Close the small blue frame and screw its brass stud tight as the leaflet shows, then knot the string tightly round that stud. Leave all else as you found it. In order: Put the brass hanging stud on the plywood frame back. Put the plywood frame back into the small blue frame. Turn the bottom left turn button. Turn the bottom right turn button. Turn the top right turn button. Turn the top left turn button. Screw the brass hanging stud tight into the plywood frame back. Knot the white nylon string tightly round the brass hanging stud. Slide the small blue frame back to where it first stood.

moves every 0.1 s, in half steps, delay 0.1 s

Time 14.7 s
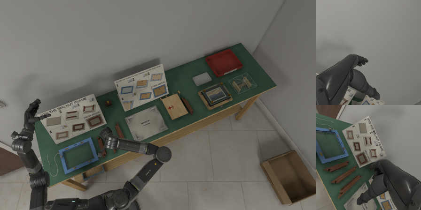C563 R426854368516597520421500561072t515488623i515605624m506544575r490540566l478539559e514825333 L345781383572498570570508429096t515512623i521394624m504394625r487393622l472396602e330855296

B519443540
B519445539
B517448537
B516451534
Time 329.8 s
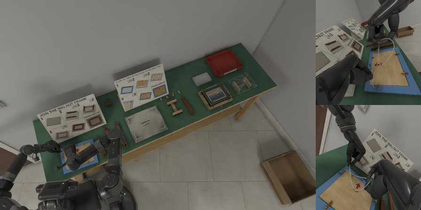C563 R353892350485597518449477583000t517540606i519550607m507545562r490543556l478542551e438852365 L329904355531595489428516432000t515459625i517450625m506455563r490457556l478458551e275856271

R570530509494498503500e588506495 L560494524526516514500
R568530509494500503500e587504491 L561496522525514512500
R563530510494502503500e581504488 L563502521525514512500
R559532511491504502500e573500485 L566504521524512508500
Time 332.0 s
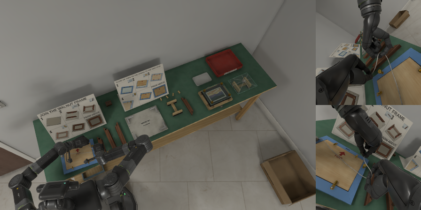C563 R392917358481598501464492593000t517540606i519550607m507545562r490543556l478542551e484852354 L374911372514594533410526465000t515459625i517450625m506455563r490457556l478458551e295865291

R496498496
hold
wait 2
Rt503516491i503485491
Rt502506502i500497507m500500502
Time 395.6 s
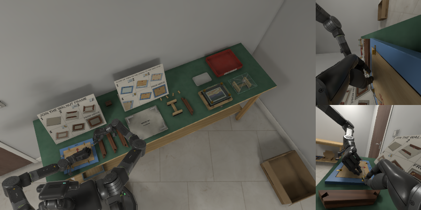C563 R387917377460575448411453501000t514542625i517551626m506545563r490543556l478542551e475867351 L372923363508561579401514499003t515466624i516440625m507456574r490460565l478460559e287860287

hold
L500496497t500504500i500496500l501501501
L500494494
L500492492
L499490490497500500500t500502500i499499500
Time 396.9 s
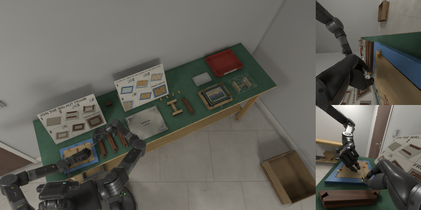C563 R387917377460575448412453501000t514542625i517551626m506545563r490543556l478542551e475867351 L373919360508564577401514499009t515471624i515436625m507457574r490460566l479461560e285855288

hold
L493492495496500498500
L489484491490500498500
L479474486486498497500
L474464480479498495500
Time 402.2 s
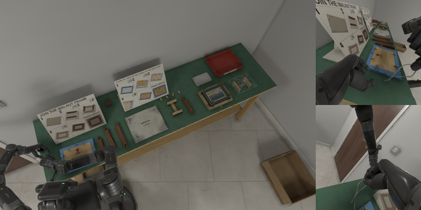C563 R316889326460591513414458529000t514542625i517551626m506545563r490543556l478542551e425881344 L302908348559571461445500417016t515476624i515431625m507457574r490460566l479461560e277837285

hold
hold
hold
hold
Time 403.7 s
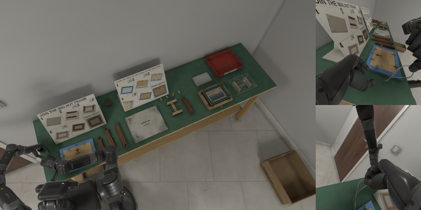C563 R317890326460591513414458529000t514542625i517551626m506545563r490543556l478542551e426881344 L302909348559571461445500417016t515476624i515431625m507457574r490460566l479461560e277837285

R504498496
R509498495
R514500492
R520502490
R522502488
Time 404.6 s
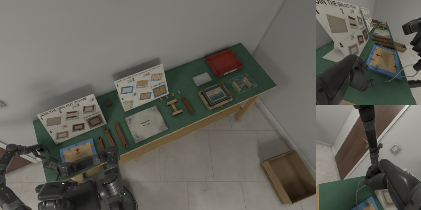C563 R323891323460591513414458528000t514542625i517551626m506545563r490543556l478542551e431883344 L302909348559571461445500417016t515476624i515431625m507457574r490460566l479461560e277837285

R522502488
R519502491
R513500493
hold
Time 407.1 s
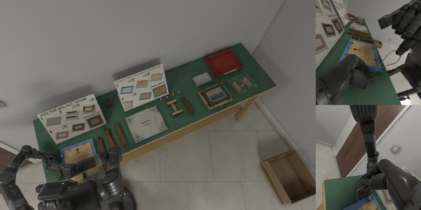C563 R326892321460591513414458528000t514542625i517551626m506545563r490543556l478542551e433884343 L319920331549559435420500440006t515469625i516438625m506456574r490460566l478461560e284847290

L509504492e495508491
Le495508491
hold
hold
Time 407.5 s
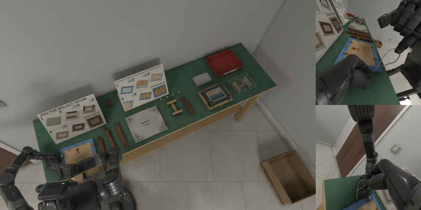C563 R326892321460591513414458528000t514542625i517551626m506545563r490543556l478542551e433884343 L320920330549559435420500440006t515469625i515438626m506456574r490460566l478461560e283848289

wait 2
Lt500497500i500503500
Lt500494500i501505500
Li501506500
Lt500495500i501506500
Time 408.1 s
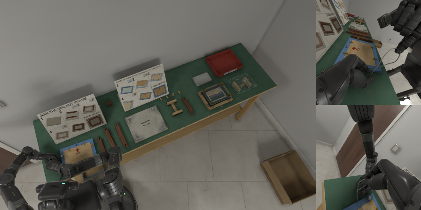C563 R326892321460591513414458528000t514542625i517551626m506545563r490543556l478542551e433884343 L320920331549559435420500440002t515466625i516441626m506456574r490460566l478461560e283848289

Lt500495500i501506500
Lt500495500i501505500
Lt500498499i500503499
Lt500493498i501508498m501500499r500500499l500500499
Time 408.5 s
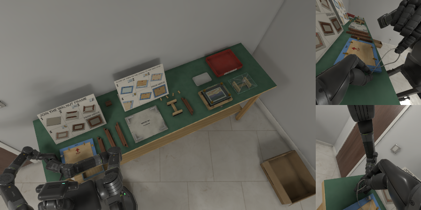C563 R326892321460591513414458528000t514542625i517551626m506545563r490543556l478542551e433884343 L320920331549559435420500440000t515460625i517447626m506456574r490460566l478461560e283848289

Lt501488496i502511496m501500497r500500497l501500497
Lt501486495i502512495
Lm500500497r500500497l501499497
Lm500500497r500500497l501499497
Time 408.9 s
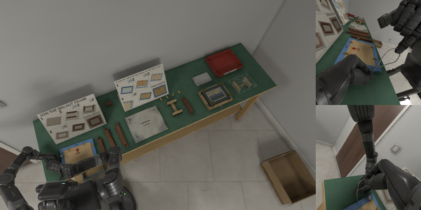C563 R326892321460591513414458528000t514542625i517551626m506545563r490543556l478542551e433884343 L320920331549559435420500440000t515459624i517449625m507456571r490460563l479461557e283848289

Lm500500497r500500497
R504498499 L503496500501500501500m500500497r500500497l500500498
R507498502500498500500 L503490503504500502500m500500497r500500497l500500498
R512496508 L501480510510498505500m500500497l500500498
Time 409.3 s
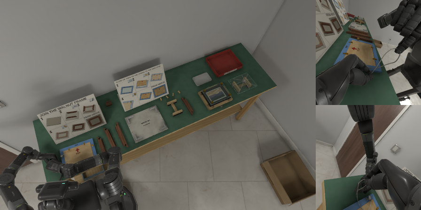C563 R326892321460591513414458528000t514542625i517551626m506545563r490543556l478542551e433884343 L320920331548559436420500440000t515459624i517449625m507456567r490460560l479460554e283848289

R516494515501496501500 L502470517515498508500m500500497r500499498l500499498
R522494518 L502462520519498509500
R523494519500496503500 L502460523521500511500m500499498r500499499l500499499
R523494519500496503500 L502458523522500512500r500499499l500499499
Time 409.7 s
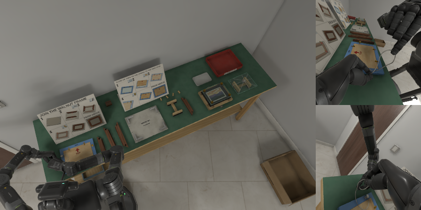C563 R329891324459591512413458526000t514542625i517551626m506545563r490543556l478542551e437883345 L319915334546568443421503439000t515459624i517449625m507456564r490459557l479459552e280842287

R522494521500496503500 L502458523524498511500
R523494519501494501500 L502458523524498511500r499499499
R523494519501494501500 L502458523524498511500r499499499
R525496521501496501500 L506460524524500511500r500499499
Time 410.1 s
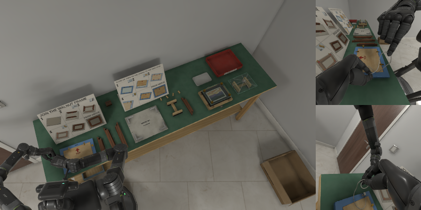C563 R333890328458590511413456523000t514542625i517551626m506545563r490543556l478542551e443881348 L319908339541579454421506440000t515459624i517449625m507455563r490458556l478458551e276834284

R526496522500496503500 L512464525525500512500
R533498524500494503500e549478515 L524470527528502513500r500499500
R541502530501494504500e562474514 L537476531531502513500
R551508535501494504500e576472509 L550482533533504513500
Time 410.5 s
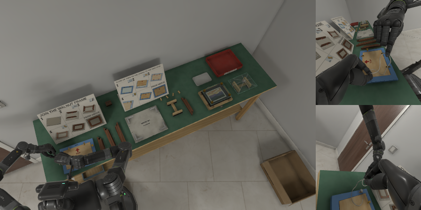C563 R338890332456589510413455520000t514542625i517551626m506545563r490543556l478542551e451877350 L322902345534589469420510441000t515459624i517449625m507455563r490457556l478458551e274828281

R559514538500496506500e585472501 L554486532536504513500
R565516541500496506500e592468497 L557488532536504513500
R566516542500494506500 L557488532536504513500
R565516541501494504500 L557488532536504513500
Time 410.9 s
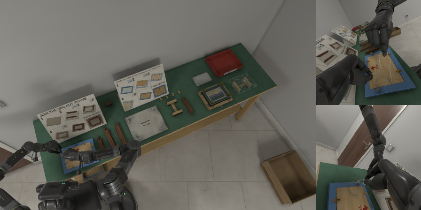C563 R351893341452587509414451516000t514542625i517551626m506545563r490543556l478542551e471870350 L333900354524597493417517448000t515459624i517449625m507455563r490457556l478458551e275824283

R563516542501494504500 L554488532536504513500
R562518541501494507500 L552490531536504513500
R563518542501494507500 L554492529536506510500
R562522541501494504500 L555496528535506509500
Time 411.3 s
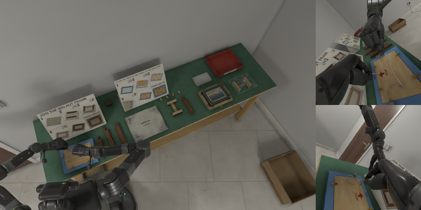C563 R361896348449585508415448513000t514542625i517551626m506545563r490543556l478542551e483864349 L342899360517598513414521454000t515459624i517449625m507455563r490457556l478458551e276822285

R559524541501492504500 L557498527535508506500
R555528542501492504500 L556498525535508506500
R556528543500492506500 L556498525534508504500t501488496
R555526542500494503500 L556498525534508504500
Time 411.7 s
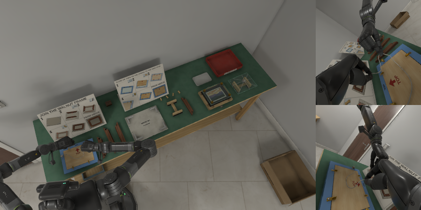C563 R373901357446584506417445508000t514542625i517551626m506545563r490543556l478542551e493854347 L353898367514593535411527464000t515459624i517449625m507455563r490457556l478458551e279823290

R555526539500494503500 L553500525534508504500
R548524535500494503500 L547500522531508504500
R541522530 L539498519527506503500
R534518526500496500500 L530498515521504499500
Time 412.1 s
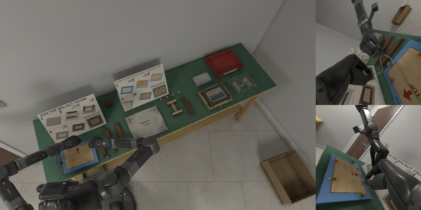C563 R383906365443582504418443505000t514542625i517551626m506545563r490543556l478542551e496844348 L363898373514584552408531475000t515459624i517449625m507455563r490457556l478458551e284827295

R526516517500498500500 L522498512517502498500
R519510512 L515500508511500498500
R512508508 L510498505509500498500
R507502505
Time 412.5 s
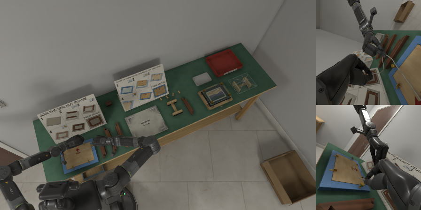C563 R388910368443582503418443504000t514542625i517551626m506545563r490543556l478542551e496842349 L367898376515578560408534479000t515459624i517449625m507455563r490457556l478458551e286832296

L500498500
R499498499
hold
hold
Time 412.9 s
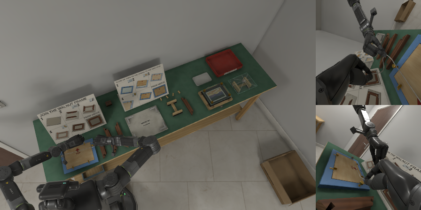C563 R389910369443582503418443504000t514542625i517551626m506545563r490543556l478542551e497841349 L368898376516577562408534480000t515459624i517449625m507455563r490457556l478458551e286833296

hold
hold
hold
R496498496 L497498494
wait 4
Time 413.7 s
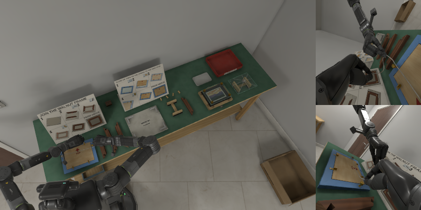C563 R388910369443582503418443504000t514542625i517551626m506545563r490543556l478542551e496842349 L367898376516577562408534480000t515459624i517449625m507455563r490457556l478458551e285833296

L500496492501506499500
L501496486503512497500
L500496476503520494500
L499496469505526493500
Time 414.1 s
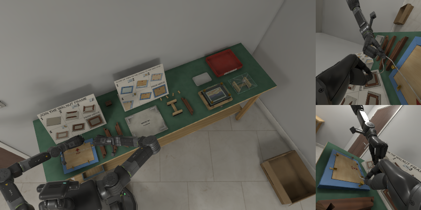C563 R388910369443582503418443504000t514542625i517551626m506545563r490543556l478542551e496842349 L368898374521576561408536487000t515459624i517449625m507455563r490457556l478458551e283841291

L496496463506532492500
R501496499 L497498462506538492500
L500502465502540493500
L506506468499540496500
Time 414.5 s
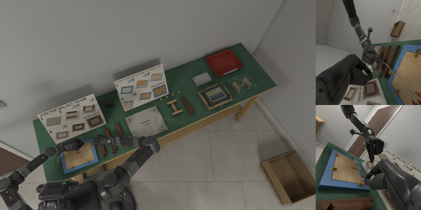C563 R388910369443582503418443504000t514542625i517551626m506545563r490543556l478542551e496842349 L368897367537573557409540507000t515459624i517449625m507455563r490457556l478458551e282855284

L508508473496538498500
L508512473494540500500
L508514473493540501500
L510514475491538502500
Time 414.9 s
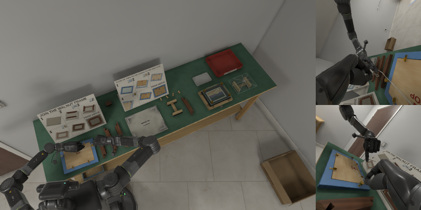C563 R389910369443582503418443504000t514542625i517551626m506545563r490543556l478542551e496841349 L370900361552574542415542532000t515459624i517449625m507455563r490457556l478458551e287860286

L511514479488536505500
R500496497 L512518484484534509500
L515520489478530512500
L516522494475526515500
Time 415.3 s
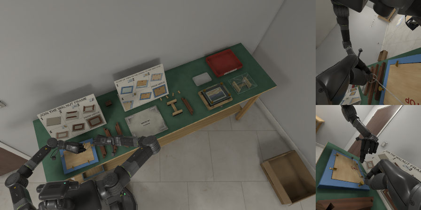C563 R389910369443582503418443504000t514542625i517551626m506545563r490543556l478542551e497841349 L373904357556580521422542547000t515459624i517449625m507455563r490457556l478458551e295859295

L516522494472522517500
L516524494472522517500
L516524496472518517500
L514526498475512515500
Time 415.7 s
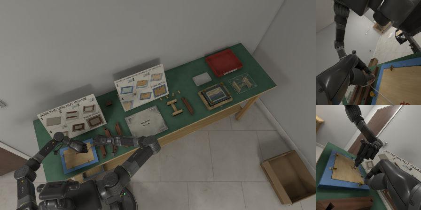C563 R389910369443582503418443504000t514542625i517551626m506545563r490543556l478542551e497841349 L375909356550587501425543550000t515459624i517449625m507455563r490457556l478458551e303857303

L513526499477502510500
L510528499479492506500
L508528500480486505500
L507526502483486505500
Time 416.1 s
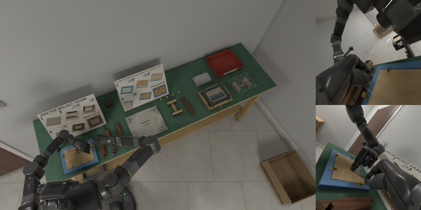C563 R389910369443582503418443504000t514542625i517551626m506545563r490543556l478542551e497841349 L378914356544589486422545543000t515459624i517449625m507455563r490457556l478458551e315857308

L506518503487488504500
L504512502491492502500
L501506499
L500502497500498500500
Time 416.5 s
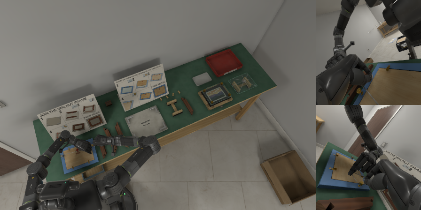C563 R389910369443582503418443504000t514542625i517551626m506545563r490543556l478542551e497841349 L379918357543588482418547533000t515459624i517449625m507455563r490457556l478458551e319860309

hold
hold
hold
L500498497503496500500
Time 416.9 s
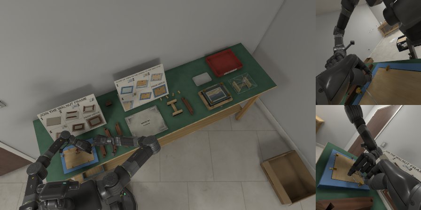C563 R389910369443582503418443504000t514542625i517551626m506545563r490543556l478542551e497841349 L379919357543588482418547533000t515459624i517449625m507455563r490457556l478458551e319860309

L499498499506490500500
L494498497508480500500
L493498495511474500500
L493500495511468500500
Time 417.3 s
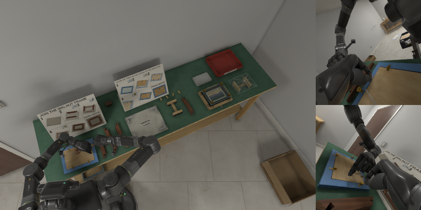C563 R389910369443582503418443504000t514542625i517551626m506545563r490543556l478542551e497841349 L378919357544589492414545526000t515459624i517449625m507455563r490457556l478458551e310861304

R499498499 L494500497514466501500
R499498499497498500500 L496500498514466501500
R500498500493494501500 L497500497517468501500
R500498500490492501500 L497502497521472502500
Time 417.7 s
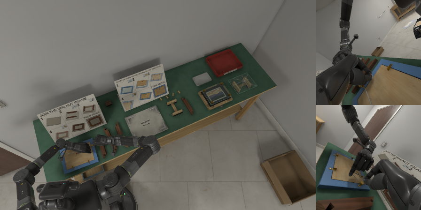C563 R389910369443582501418443504000t514542625i517551626m506545563r490543556l478542551e496841349 L378919358544590507410543512000t515459624i517449625m507455563r490457556l478458551e301862298

R499498501487490501500 L497502497525478501500
R497498500484490501500 L500500497530484503500
R499498501483488499500 L501502499531486504500
R500498500484488501500 L501502499532488506500
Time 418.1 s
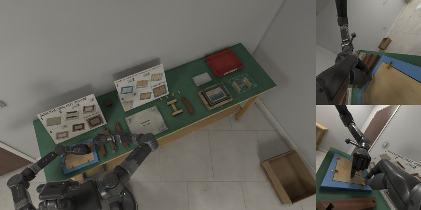C563 R389910369443581490418443504000t514542625i517551626m506545563r490543556l478542551e493839352 L377920358539587529408539506000t515459624i517449625m507455563r490457556l478458551e293863291

R500498500484488501500 L501502499532488506500
R500498500484490501500 L504502499532490506500
R499498501486490499500 L503502497529490506500
R497498500490492498500 L501502499524492502500
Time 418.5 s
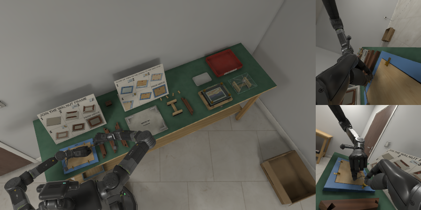C563 R389910369443579477418443504000t514542625i517551625m506545563r490543556l478542551e489837355 L378920360533580549406535507000t515459624i517449625m507455563r490457556l478458551e290865286

R499498499494496500500 L500500497515494502500
R499498499497498500500 L500498497508498500500
hold
hold
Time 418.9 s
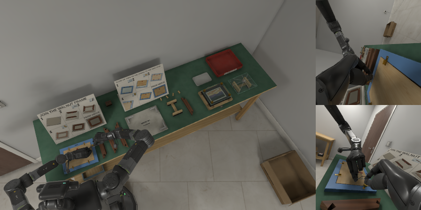C563 R389910369444578472418443504000t514542625i517551625m506545563r490543556l478542551e486837357 L378920360531575558406533507000t515459624i517449625m507455563r490457556l478458551e289866284

hold
L499498499
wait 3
L500498497501504501500
L499498499501510501500
